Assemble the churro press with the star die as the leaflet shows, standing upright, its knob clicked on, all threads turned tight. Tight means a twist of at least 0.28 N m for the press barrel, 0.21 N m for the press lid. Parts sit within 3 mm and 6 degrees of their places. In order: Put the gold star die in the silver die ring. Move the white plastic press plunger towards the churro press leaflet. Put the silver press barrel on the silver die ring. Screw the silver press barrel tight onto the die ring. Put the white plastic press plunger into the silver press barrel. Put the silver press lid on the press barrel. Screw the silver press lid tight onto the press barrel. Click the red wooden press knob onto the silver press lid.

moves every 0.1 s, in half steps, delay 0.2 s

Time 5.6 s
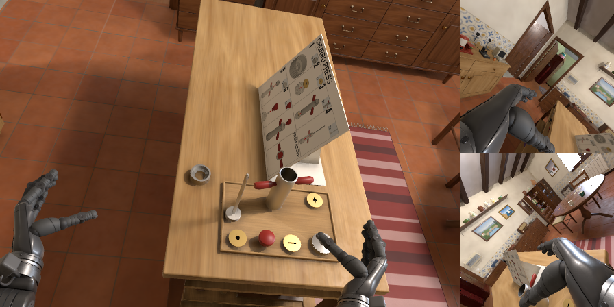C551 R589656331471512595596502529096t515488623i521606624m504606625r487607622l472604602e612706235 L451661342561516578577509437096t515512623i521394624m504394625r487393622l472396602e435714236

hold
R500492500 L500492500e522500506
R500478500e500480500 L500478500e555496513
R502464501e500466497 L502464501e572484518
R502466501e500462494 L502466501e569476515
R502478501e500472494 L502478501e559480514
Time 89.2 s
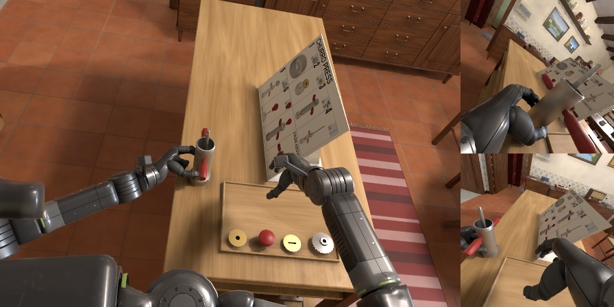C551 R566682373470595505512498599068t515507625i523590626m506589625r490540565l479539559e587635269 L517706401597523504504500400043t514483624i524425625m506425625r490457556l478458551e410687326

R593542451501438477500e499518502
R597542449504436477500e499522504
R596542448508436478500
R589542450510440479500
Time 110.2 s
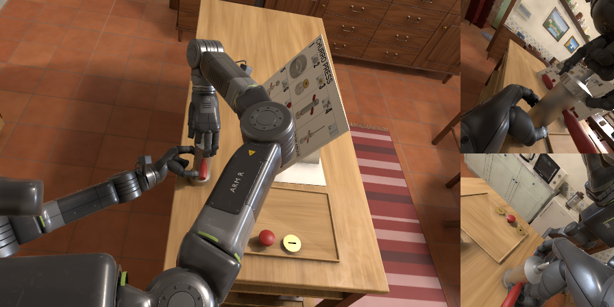C551 R518679401500600499515499401059t515510625i524584625m507583625r490540566l479539560e540619357 L516706401597523504504500400043t515484624i523426626m507425625r490457556l478458551e410687326

R498498499500502500500t500499500
R498498499500512500500i500495500m500498500
R497498497500532500500t500506500i500498500m500497499
R500498497503558500500t502526497i499490499m499489498r500500498l500500498
R500498497503584500500t503541490i498481496m499480494r500500497e537506482
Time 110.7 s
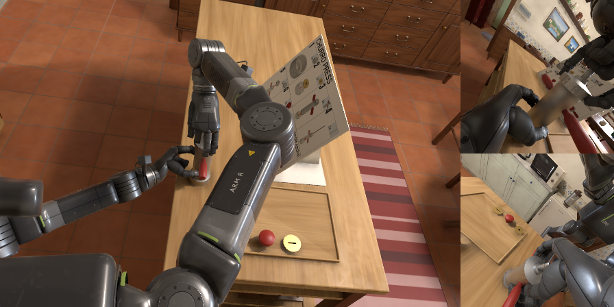C551 R518679401500600499506499400056t515509625i524580625m507581625r490540566l479539560e540620357 L516706401597523504504500400043t515483624i523426626m507425625r490457556l478458551e410687326

R500498497500602500500t504546486i498476495m499476493r500500497l501500497
R498496499500608500500t504546485i497474494m500474492r500500497e562500462
R498496499500610500500r500500497l501501497
R497498497502610501500t504545485r500500497
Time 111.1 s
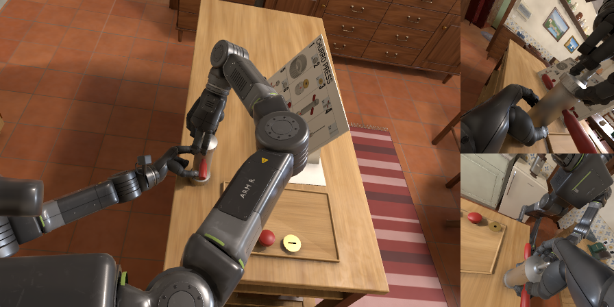C551 R518680401501600499443500418052t515513625i525579625m506580625r490540563l479539557e550621352 L516706401597523504504500400043t515483624i523426626m507425625r490457556l478458551e410687326

R500498497503610500500t504540488i497477495m499478494r500500497l500500498e585494426
R500498497501612498500t503535491i498481497m499481495r500501497l500500498
R500498497501610498500t502529493i498484497m499483496l500500498
R500498497503610500500t502526495i498486498m500485497r500501498l500501498e563496422
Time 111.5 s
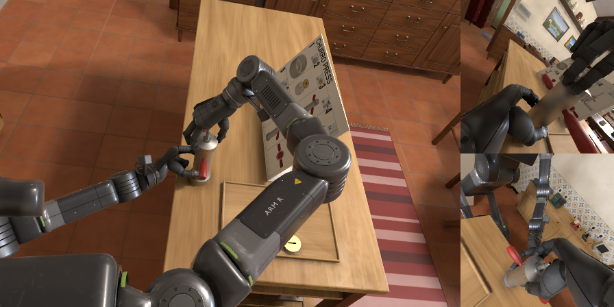C551 R518680401501600499402501481052t515513625i524579625m506580625r490540559l479540554e566620338 L517706401597523504504500400043t515483624i523426626m507425625r490457556l478458551e410687326

R500498497503604500500t501524496r500501498
R500498497503592500500t501525496i498485498l500501499
R498498499501584498500t502527495i498484498m500484496r499501499l500501499
R498498499501578498500t502533493i498482497m500482496r499501499
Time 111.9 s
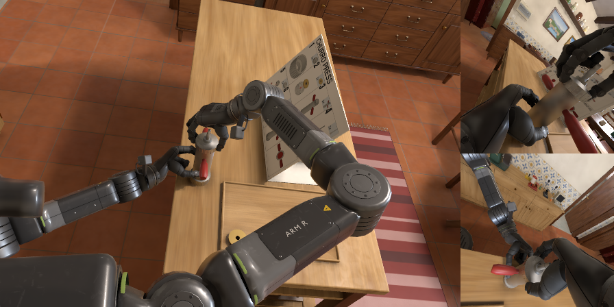C551 R518680400500600499414500551053t515512625i524579625m506580625r490541557l478541552e576619324 L517706401597523504504500400043t515483624i523426626m507425625r490457556l478458551e410687326

R500498497501576498500t503539490i498480496m500479494r500502499
R498498496500574497500t504544487i497477495m499477493e508506488 Lt504454482i499524494m498523492
R500498497498578499500e503524503
R498498499498584499500t504543487i497478495e497528516
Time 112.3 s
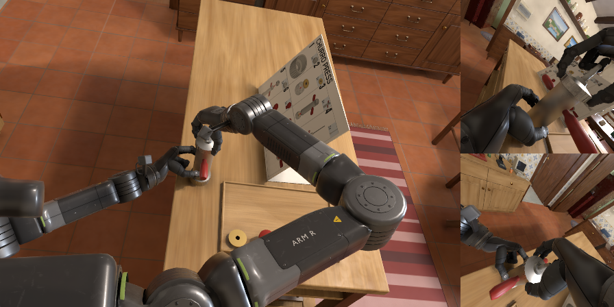C551 R518680401500600500452500588052t515512624i525578625m506580625r490543556l478542551e578618320 L517706401597523504504500400043t515483624i524426626m506425625r490457556l478458551e410687326

R501498498500590500500t503541488m500478493
R498500499500598497500t503538490i498480496m500480494
R497498497498606499500t502534492i498482496m500482495
R496500499498610499500t502530493i498484497m500484496
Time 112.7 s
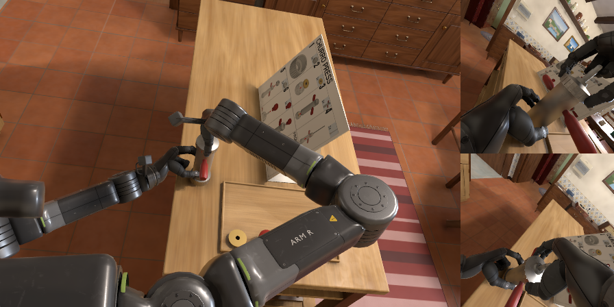C551 R518680400500600500512500599052t515512624i524578625m506580625r490543556l478542551e576621326 L517706401597523504504500400043t514483624i525426626m505425626r490457556l478458551e410687326

R498500499498610499500t501528495i498485498
R500498497498610499500t501526495i498486498m501485497e424486575
R500498497498610499500
R498498496498610499500t501527495e422482559
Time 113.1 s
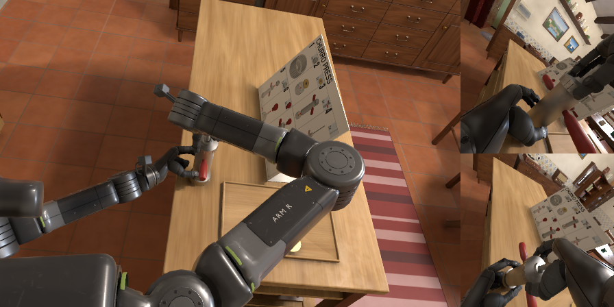C551 R518680401499600500578501562053t515512624i524579625m506580625r490543556l478542551e563618342 L517706401597523504504500400043t514484624i525426626m505425626r490457556l478458551e410687326

R498498496498606499500t502533493i498483497m499483495e424466548
R498498496500586497500t502537491i497480496m499480494e441466531
R498498496500562500500t503539490m499479494e459478520
R500498497500532500500
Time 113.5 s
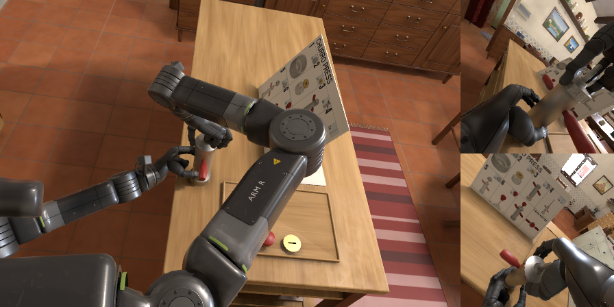C551 R518680401500600500600500496052t515512624i524578625m506580625r490543556l478542551e548613352 L516706401597523504504500400043t514484624i525426626m505425626r490457556l478458551e410687326

R500498497500512500500m500480494
Rt502538490
hold
Rt502535492i498482497m500482495
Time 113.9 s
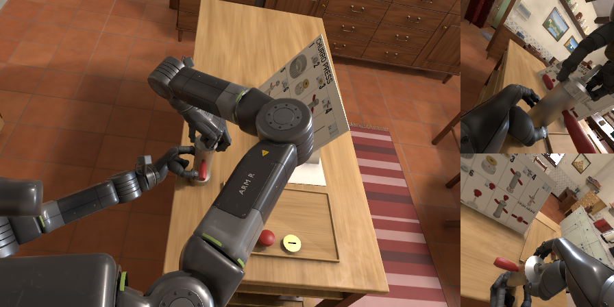C551 R518680401500600500598500481052t515512624i524578625m507579625r490543556l478542551e546612353 L517706401597523504504500400043t514484624i525426626m505425626r490457556l478458551e410687326

R497498497500498500500t501517498i499491499m500491498
Rt500499500i499500500m499500500
R497498497500482500500i500501500m500501500
R498498499500460500500t499499500i500502500m500502500e517486486
R500498497500430500500t499499500i500502500m500502500
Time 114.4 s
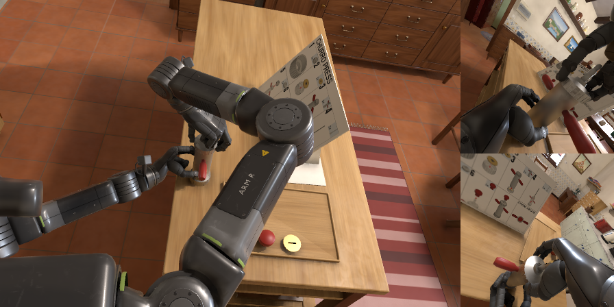C551 R518680401500600500599500485056t516509624i524580625m506581625r490543556l478542551e546611353 L516706401597523504504500400043t514484624i525426626m505425626r490457556l478458551e410687326

R500496497502404501500t499498500i500503500m500503500
R500496497502386501500t500497500e575496444
R498496499500380500500m500501500
R497496497500380500500t500500499r500499502l500499501
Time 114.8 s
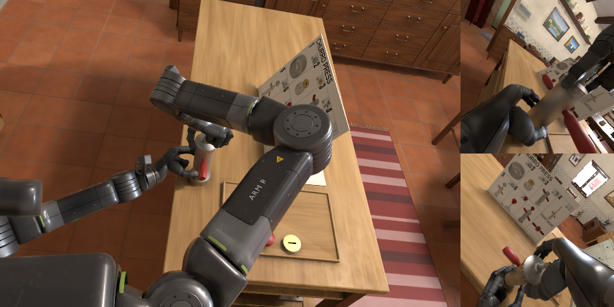C551 R518680401500600500589500545061t515507624i524583625m506584625r490543556l478542551e556609345 L516706401597523504504500400043t515483624i525426626m505425626r490457556l478458551e410687326

R497498497500380500500t500502500r500498506l501498505e586524416
R497498497502386501500t500503500r500498504l500499504
R498496499502394501500l500499503
R498496499500402503500t500502500r500500502l500500502e544526440
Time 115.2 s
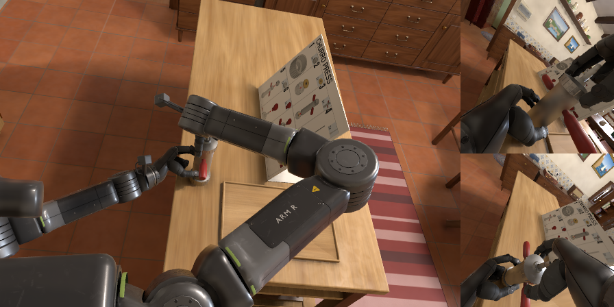C551 R518680400501600499526501596061t515508624i524584625m506584625r490541560l479540555e572613330 L516706401597523504504500400043t514483624i525426626m505425626r490457556l478458551e410687326

R500496500500412503500i499499500
R498496499500420503500r500500502
R498496499502424501500r500500502l500500502 Lt505454482i496524493
R500496500502422501500e507524495
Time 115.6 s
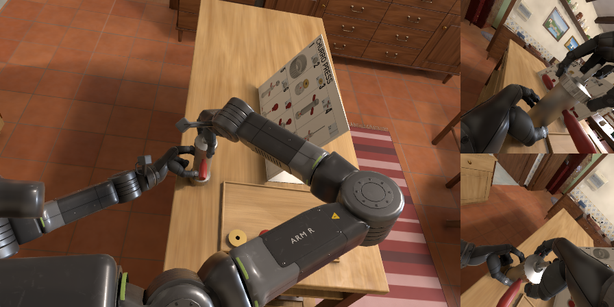C551 R518680400501600499464501593060t515509624i523584625m506584625r490541562l478540557e578617321 L516706401597523504504500400043t514483624i525426626m505425626r490457556l478458551e410687326

R500498500502422501500i500498500m500499500e501534508
R498498499500422500500i500499500r500499501l501499500e494534519
R497498497500414500500e483536535 Le503500500
R497496497500404500500
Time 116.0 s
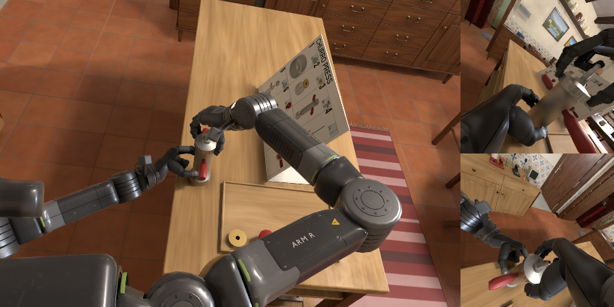C551 R518680401501600499421501561059t515510624i523584625m506584625r490541564l478540558e578623322 L517706401597523504504500400043t514483624i523426626m505425626r490457556l478458551e410687326

R498498499499394502500i501498500
R498498499500388500500
R497498497502382501500
R497498497500380500500i500499500
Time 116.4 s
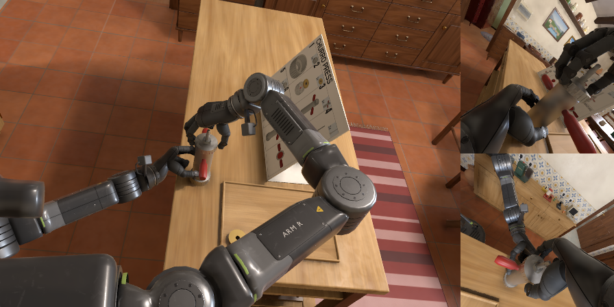C551 R518680401501600499400501494059t515510624i524583625m506584625r490540564l479539558e570627335 L517706401597523504504500400043t514483624i523426626m505425626r490457556l478458551e410687326

R500498497500380500500e411494579
R498498499500380497500
R498496499500380497500i500501500
R497498497500380497500e425474541
